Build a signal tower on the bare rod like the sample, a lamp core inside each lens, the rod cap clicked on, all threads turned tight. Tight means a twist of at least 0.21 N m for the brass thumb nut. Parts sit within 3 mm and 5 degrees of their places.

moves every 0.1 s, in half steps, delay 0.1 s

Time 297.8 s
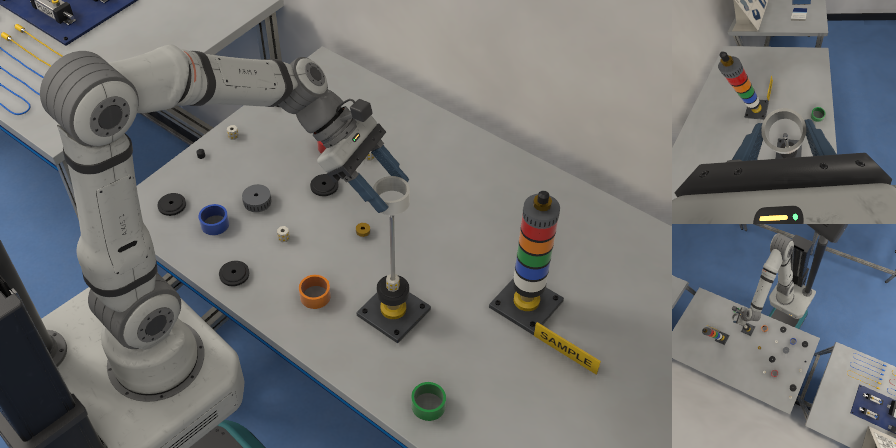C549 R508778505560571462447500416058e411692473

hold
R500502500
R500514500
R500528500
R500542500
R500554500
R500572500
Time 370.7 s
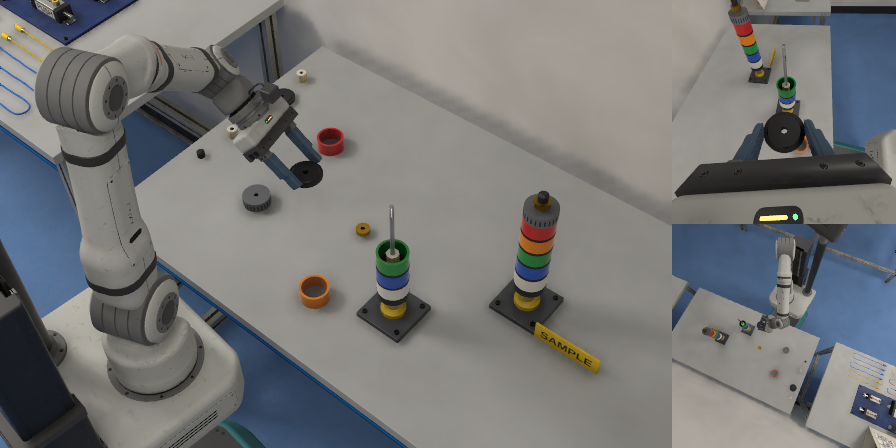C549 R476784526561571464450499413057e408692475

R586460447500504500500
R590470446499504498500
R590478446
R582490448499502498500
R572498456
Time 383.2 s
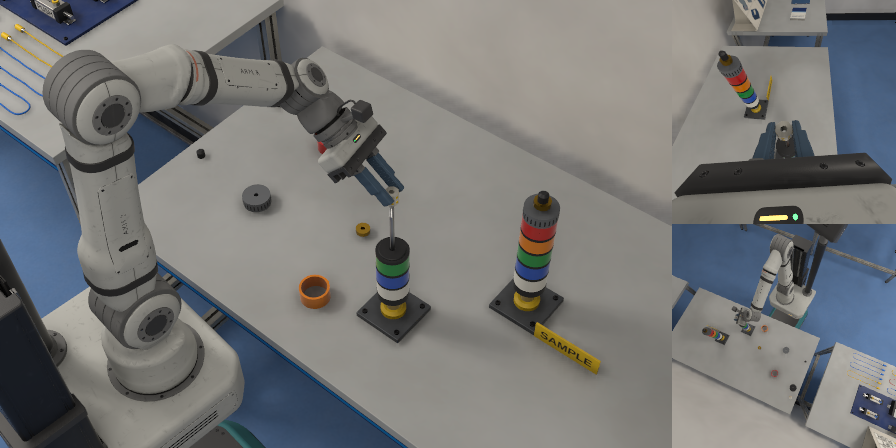C549 R508779506560571462446500416023e412692474

R500500500
R500502500
R500506500
R500510500
R500512500
R500514500
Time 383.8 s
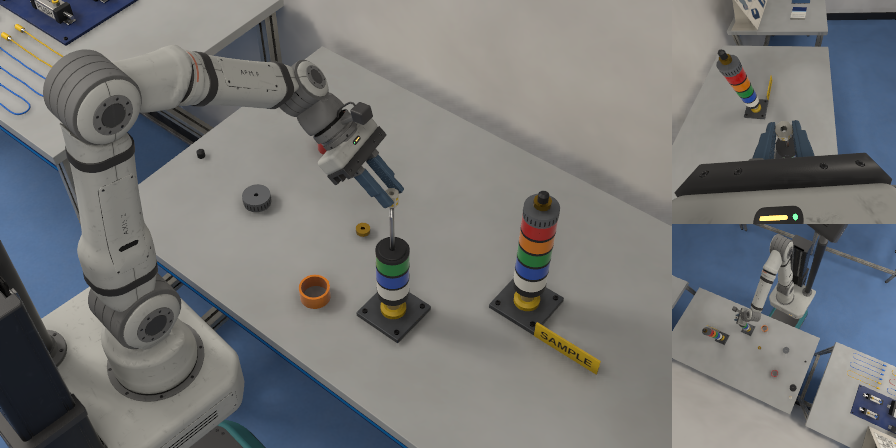C549 R508780506560571462446500416023e412692474

R500520500
R500530500
R500542500
R500554500
R500572500
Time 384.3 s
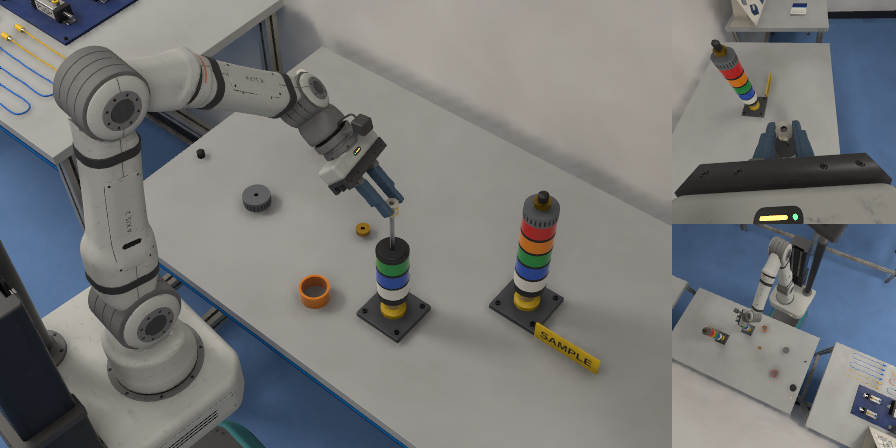C549 R508788505560570462446500416023e417693478

R500584500
R500576500
R500560500
R498538501
R500524500501500502500
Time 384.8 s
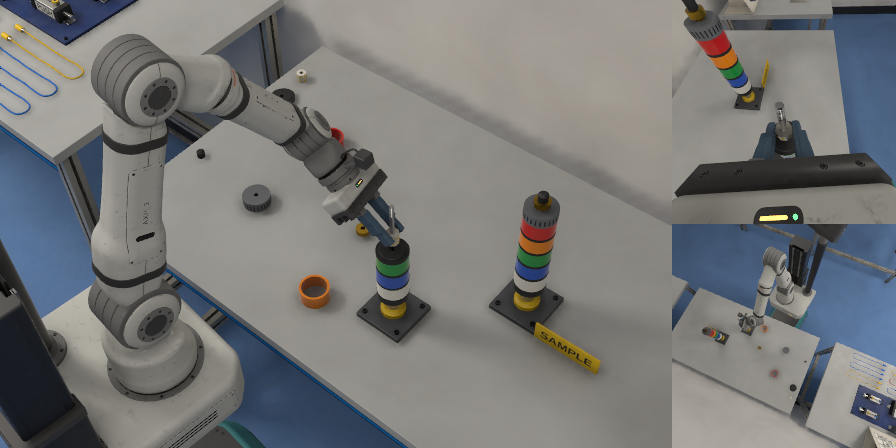C549 R508806505560570461446500416023e426696487

R500512500
R500508500
hold
hold
hold
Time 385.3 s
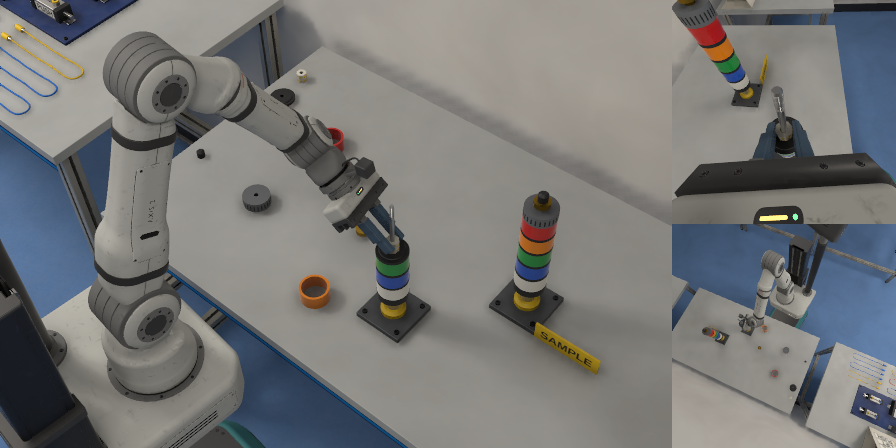C549 R508809505559571462446500416023e427696488

R500500500500500500515
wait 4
R500500500
hold
hold
R489496506
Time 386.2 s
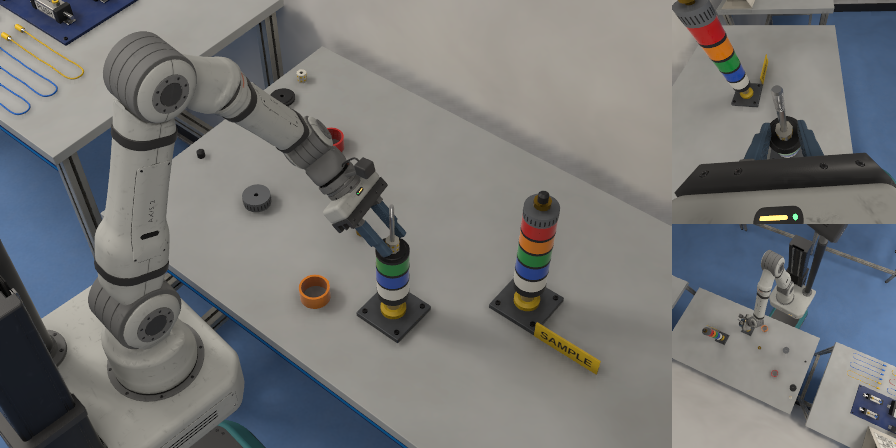C549 R508809505559571462446500416038e427696488

R475492514
R458494526500502500500
R444502535500504500537
R434530536500510500500
R428558530500516500500
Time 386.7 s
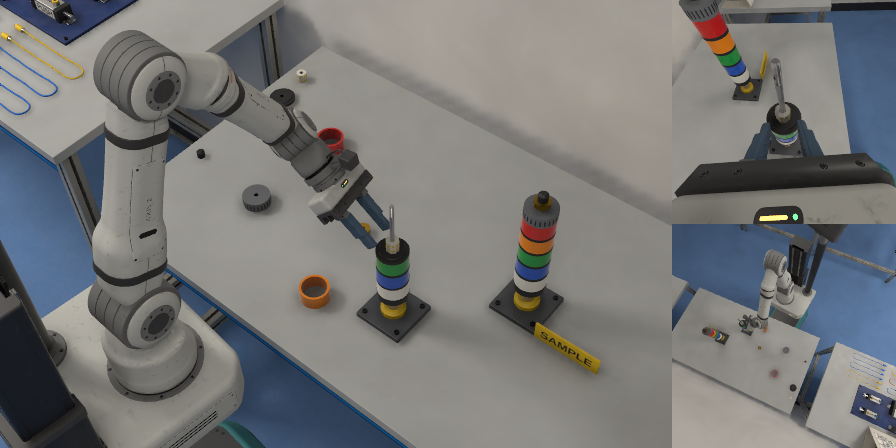C549 R498809512559570461444500417044e424696491

R431580520501516502500
R435588513501516502500
R439592505501516502500
R442592504500516500500
R448584502500514500500
